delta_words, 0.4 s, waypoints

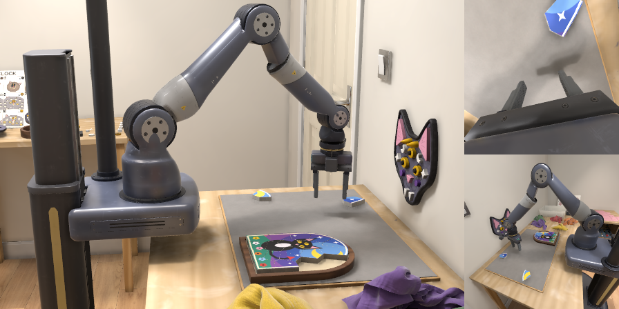R 270 539 1564, 0 100 -1, 99 0 -17, 67. Base. Camera 611, 0 26 97, 100 1 0

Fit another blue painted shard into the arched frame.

R right 57 down 5 away 64 ccw 44 B500500500
